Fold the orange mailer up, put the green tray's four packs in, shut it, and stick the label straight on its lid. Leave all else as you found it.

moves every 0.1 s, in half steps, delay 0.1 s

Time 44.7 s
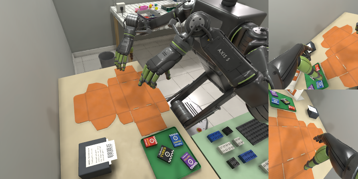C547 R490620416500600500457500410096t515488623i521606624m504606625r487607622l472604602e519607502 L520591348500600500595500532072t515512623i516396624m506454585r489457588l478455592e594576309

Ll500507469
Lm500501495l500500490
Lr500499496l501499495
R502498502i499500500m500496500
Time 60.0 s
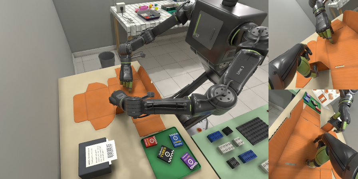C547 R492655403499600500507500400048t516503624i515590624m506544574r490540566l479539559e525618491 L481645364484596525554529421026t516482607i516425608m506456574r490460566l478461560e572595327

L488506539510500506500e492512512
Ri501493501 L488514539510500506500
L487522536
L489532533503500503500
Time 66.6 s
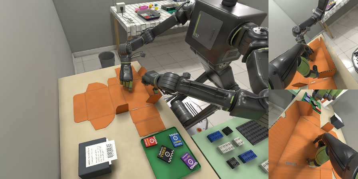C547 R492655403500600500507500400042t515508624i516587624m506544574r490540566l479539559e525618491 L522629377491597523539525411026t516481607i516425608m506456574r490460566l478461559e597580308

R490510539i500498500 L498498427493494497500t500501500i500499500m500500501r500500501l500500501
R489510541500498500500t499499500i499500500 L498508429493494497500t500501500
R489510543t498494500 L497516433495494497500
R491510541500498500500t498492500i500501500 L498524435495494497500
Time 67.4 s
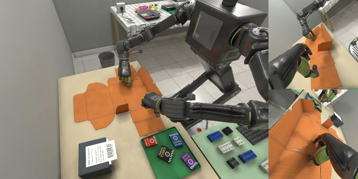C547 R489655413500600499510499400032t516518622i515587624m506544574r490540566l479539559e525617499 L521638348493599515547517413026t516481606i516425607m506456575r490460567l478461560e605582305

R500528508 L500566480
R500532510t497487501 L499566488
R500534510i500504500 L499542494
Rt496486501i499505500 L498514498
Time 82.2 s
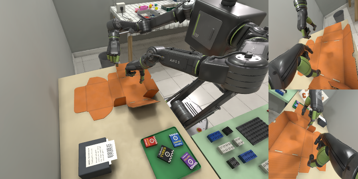C547 R474629426500599489502489401026t516519606i516575607m506544574r490540566l479539560e520606505 L501629392494600497580503441047t515496624i515411624m506456575r490460566l479461560e571561323

R468532530496500501500e498500498 L498600509e471558527
R473538525496502501500e504508501 L501594504498496500500e485560518
R478544521496502501500 L502566502
R483548516 L504538499
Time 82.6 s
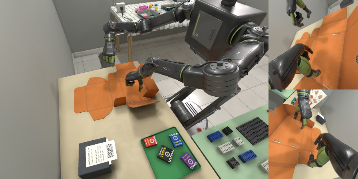C547 R466637433500599486501486401026t516519606i516575607m506544574r490540566l479539560e521608506 L500652395496600491587499450047t515496624i515411624m506456575r490460566l479461560e565575329

R488550511498500500500 L502522500
R494554508 L504524499
R495556505 L503526497t498499500
R497552503 L503534497
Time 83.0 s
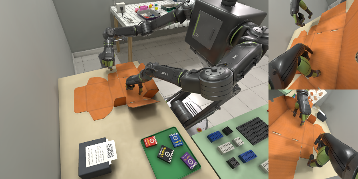C547 R463648435500599484501484401026t516519606i516575607m506544574r490540566l479539560e523611504 L499655395495599491587500450048t515497623i515412624m506456575r490460566l479461560e564577330

R498532500 L505536495
Lt499497500i501497500
R498500498 Li502497500
Lt500496500i502496500
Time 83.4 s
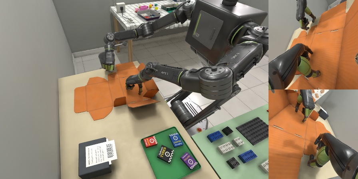C547 R463654436500599484501484401026t516519606i516575607m506544574r490540566l479539560e523612503 L499656395495599491587500451048t514498623i514412624m506456575r490460566l479461560e564578330

hold
Lt500495500i503496501
R495500497
R495502497 Li503496501
L505536495t500495500
Lt500494499i503495500
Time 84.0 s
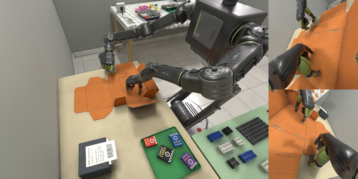C547 R462654435500599485501485401026t516519606i516575607m506544574r490540566l479539560e523612503 L499655395495599491587500451048t514497623i515412624m506456575r490460566l479461560e564578330

R498500498
hold
R495506497
R493516495 Lt499494500i502496501
R493524495 Lt498494500
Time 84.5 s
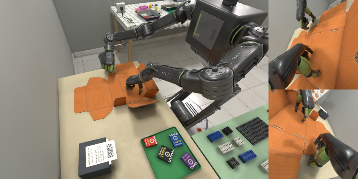C547 R462654435500599485501485401026t516519606i516575607m506544574r490540566l479539560e523612502 L500656395495599491587500451048t514496623i515410624m506456575r490460566l479461560e564578330

R495528497
R497522497
R500512490
R501504485
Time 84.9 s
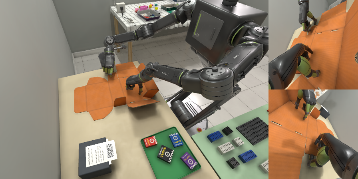C547 R462659434500599485501485401026t516519606i516575607m506544574r490540566l479539560e523613500 L499655395494599491587501451048t514497623i515411625m506456575r490460566l479461560e564578330

R504504481 Lt498493500
R503504479
R504502481t501503499 Li503494500
R502500483498500498500t501504499
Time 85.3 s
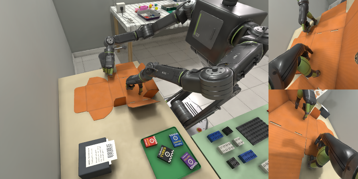C547 R462659433500599485501485401029t515515607i516575607m506544574r490540566l479539560e523613499 L499655395494599491587501451048t514497623i514412625m506456575r490460566l479461560e564578330

R502498483
R502492483t502505498 Lt499492500
R502486483t502506498 Lt499491500i504493499
R504478481t503507497
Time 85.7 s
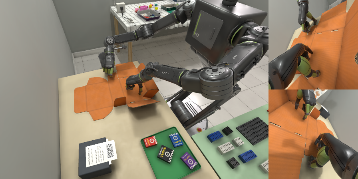C547 R462658433500599485501485401029t515515608i516575607m506544574r490540566l479539560e523613499 L499655395494599491587501451048t514497623i514412625m506456575r490460566l479461560e564578330

R505472478t503508496
R506468474
R509466467t504508496 Lt500490500
R511476467
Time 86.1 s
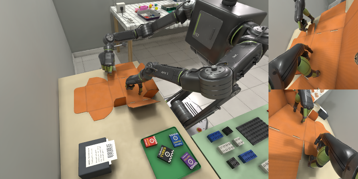C547 R462652432500599485501485401027t515518607i516575607m506544574r490540566l479539560e522612500 L499656395495599491587500451050t513497623i516409623m506456575r490460566l479461560e564578330

R509494475t504505498 Li502498501
R506508482t504503499 Lt500490500
Rt503501500 Lt500490500i502499501
Rt503499501 Li502500501
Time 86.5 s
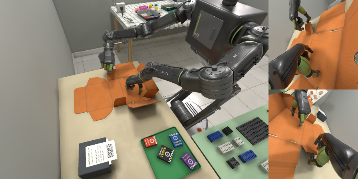C547 R463647429499599484501484401021t517523604i516575607m506544574r490540566l479539560e521610500 L500656395495599491587500451050t513497623i515408624m506456575r490460566l479461560e564578330

Rt502498501 Lt500489500
R502520498t502497502 Li502501501
R496526517t502497502
R494540528 Li502501501
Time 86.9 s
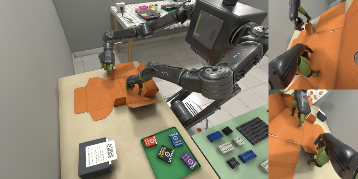C547 R462648430500599484501484401023t517521605i516575607m506544574r490540566l479539560e521610500 L500655395495599491587500451049t513497623i515408624m506456575r490460566l479461560e564578330

R494550526t501498501 Li502502500
R493546514t499499500 Lt500488500
R498532498t498499500 Li501503500
R501516485t498500500
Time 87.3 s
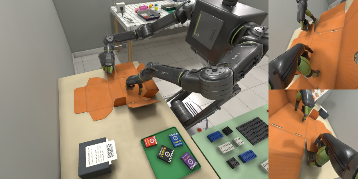C547 R462658434500599484501484401026t518519606i516575607m506544574r490540566l479539560e523613500 L499656395495599491587500451050t513497623i515408624m506456575r490460566l479461560e564578330

R505508476 Li501504501
R505498476 Lt501487500
R503486485 Li501505501
R500474490
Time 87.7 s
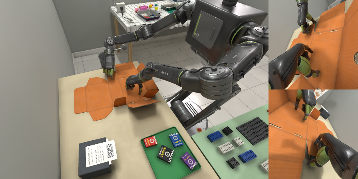C547 R463659431500599484501484401026t516519606i516575607m506544574r490540566l479539560e523614498 L499656395495599491587500451050t513497623i515408624m506456575r490460566l479461560e564578330

R501468485498500500500e494488508 Li502506501
R503464477496500499500 Lt501486500i502506501
R506464472492500500500 Li502507501
R509466465490500500500
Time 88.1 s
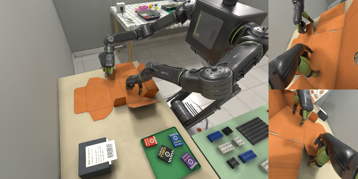C547 R464651427500598482501482402026t516518607i516575607m506544574r490540566l479539560e522612499 L499656395495599491587500450050t513497624i515409624m506456575r490460566l479461560e564578330

R510474461489500498500
R509480459489500498500 Li502507501
R509484459490500500500 Li502508501
R509490459490500500500 Lt501486500
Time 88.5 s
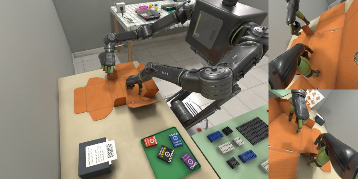C547 R466646420500597475501475403026t516518607i516575607m506544574r490540566l479539560e522613497 L499656395495599491587500451050t513497624i515409624m506456575r490460566l479461560e564578330

R510496461489500498500
R509504459489500498500 Li502509501
R509510459490500500500 Lt501486500
R510518461490500500500
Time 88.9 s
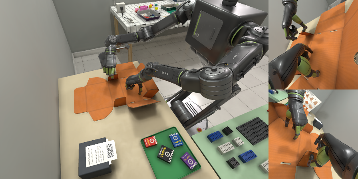C547 R468645411501595468501468405026t516518607i516575607m506544574r490540566l479539560e523615493 L499656395495599491587500451050t513498624i515409624m506456575r490460566l479461560e564578330

R508528463 Li502509501
R507536468496500499500 Li502510501
R506540474498500500500 Lt501486500
R504534483
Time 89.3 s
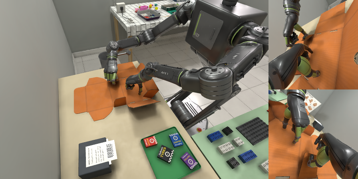C547 R470651402501593462501462407026t516519606i516575607m506544574r490540566l479539560e526619487 L499655395495599491587500450050t513498624i515409624m506456575r490460566l479461560e564578330

R500520492
Li502510501
Li502511501
hold
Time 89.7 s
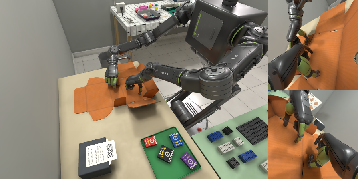C547 R471654401500593463501463407026t516519606i516575607m506544574r490540566l479539560e526620486 L499655395495599491587500450050t513498624i515410624m506456575r490460566l479461560e564578330

Li502511500
hold
R498502500
hold
Li502511501
hold
Li502512501
R498494500t499494503i499506504
R498458502500504500500t497487512i499508510
R502416508502510500500t496486512
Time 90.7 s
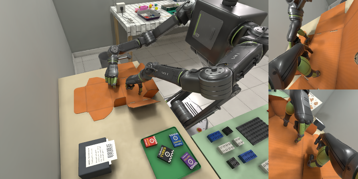C547 R471654401500593463501463407028t516517607i516577609m506544574r490540566l479539560e526620486 L499655395495599491587500450050t513498624i515410624m506456575r490460566l479461560e564578330

R514400517504512499500t498490508i500505506
R531406528504510499500t499499502i500502502e494482563 Li501512500
R548422542502510500500t501503499
R561438554502510498500t502504498
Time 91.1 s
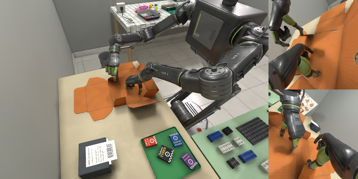C547 R475633406497594465493465407044t513505619i515585618m506544574r490540566l479539560e525616501 L499655395495599491587500450050t513498624i515410624m506456575r490460566l479461560e564578330

R573460560502510498500
R579476562503510497500 Li502512500
R582492566503510497500
R582500566503510497500
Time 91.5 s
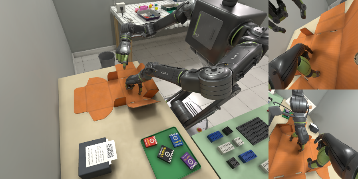C547 R492625419494594467485467407041t515508617i515585618m506544574r490540566l479539560e533616520 L499656395495599491587500450050t512498624i515411624m506456575r490460566l479461560e564578330

R582506566503510497500
R582510564502510498500
R580516564502506498500
R575526561502504498500 Li502511501
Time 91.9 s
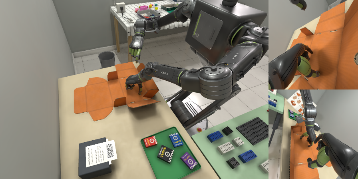C547 R510626434492595469477468408041t515508617i515585618m506544574r490540566l479539560e546611539 L499656395495599491587500450049t512498624i515411624m506456575r490460566l479461560e564578330

R550554540
R520582518
R484596500
R458588487 Li503510501
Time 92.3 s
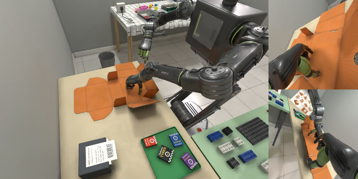C547 R519637442492595469476468408041t515508617i515585618m506544574r490540566l479539560e556608547 L499655395494599491587501450049t512498624i515411624m506456575r490460566l479461560e564578330

R449542483502496500500
R449494483502492502500
R449474481500488502500 Li502510500
R454478476500484500500
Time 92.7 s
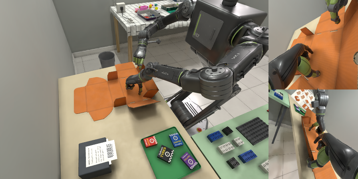C547 R509646439493595470480469407042t515508617i515585618m506544574r490540566l479539560e550614540 L499655395494599491587501451049t513498624i515411625m506456575r490460566l479461560e564578330

R464480467500480500500
R475480463500478500500 Li502509500
R490480457500478500500
R502482452500480500500t499502500
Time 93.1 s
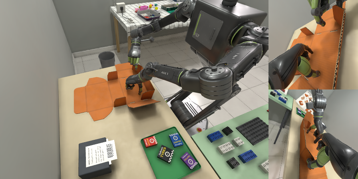C547 R503642433497595469492469405043t515507618i515585618m506544574r490540566l479539560e544616533 L499655395494599491587500451049t513498624i515411624m506456575r490460566l479461560e564578330

R516486451500480500500
R524490454500480500500 Li502509501
R533498456502480500500t500502499
R538504459502480500500t500502499
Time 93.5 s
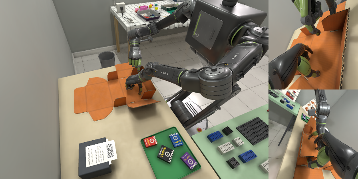C547 R507639423502595469509469405042t514508618i515585618m506544574r490540566l479539560e536619522 L499655395495599491587500451049t513498624i515411624m506456575r490460566l479461560e564578330

R539512465500480498500
R539518471500482498500 Li502508501
R533520480500490500500t501501500
R528520486500496500500t501500500
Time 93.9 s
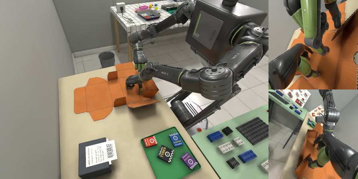C547 R516641416507595470522469407040t514509617i515585618m506544574r490540566l479539560e536621517 L499655395494599491587501450049t513498624i515411624m506456575r490460566l479461560e564578330

R521520491 L506536492500500498500
R517518494
R509512496
hold
